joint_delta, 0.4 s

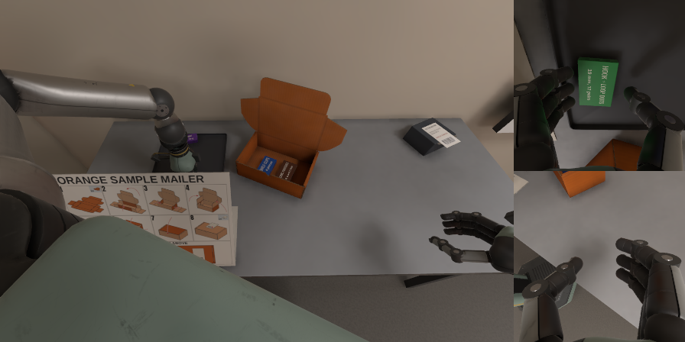R joints 69 91 -88 118 -34 20 148, 469 -301 179, 35 66 -67, 89 -47 0, 44, tips 0 -31 145, 23 30 147, 0 30 146, -23 30 146. L joints 95 71 -124 107 -61 -7 -34, 426 420 37, 1 -1 -100, 93 37 1, 66, tips 0 42 145, 23 -41 146, 0 -41 146, -23 -41 147. Torso joints 753. Base. Head 24 54. Camera 121 30 689, 53 24 -81, 41 -91 0

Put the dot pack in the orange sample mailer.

R500500500500500500500501t500499500i500501500m500500500r500501500 L476490497485527493494481t500490500i500510500m500510500r500510500 B500500500 E499500
